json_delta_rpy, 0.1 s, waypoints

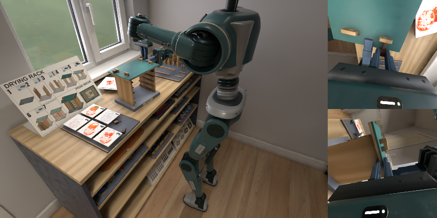R 483 -38 213, 14 99 0, 0 0 100, 8. L 520 -60 232, 0 1 -100, 99 -14 -1, 15. Base. Camera -155 846 654, 41 -69 -60, -87 -50 -2

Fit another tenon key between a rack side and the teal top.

{"right": {"position": {"x": 0.0, "y": 0.2, "z": -0.1}, "rotation": {"roll": -0.2, "pitch": 0.1, "yaw": 0.0}, "grip": 0.00}, "left": {"position": {"x": 0.2, "y": 8.5, "z": -0.3}, "rotation": {"roll": -0.6, "pitch": 0.1, "yaw": 0.0}, "grip": 0.00}, "base": {"forward": 0.1, "left": -0.3, "turn_left": 0.0}}
